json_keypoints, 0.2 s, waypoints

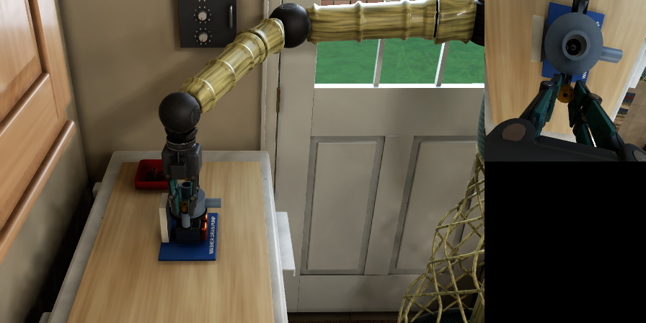R 905 -142 1016, 0 0 -100, -90 44 0, 23. Base. Camera 1138 869 1738, -30 -81 -51, -94 35 0
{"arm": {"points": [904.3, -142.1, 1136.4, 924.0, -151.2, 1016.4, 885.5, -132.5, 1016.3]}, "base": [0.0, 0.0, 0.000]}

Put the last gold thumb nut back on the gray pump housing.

{"arm": {"points": [904.9, -141.6, 1132.1, 922.4, -149.6, 1012.1, 888.5, -133.1, 1012.0]}}
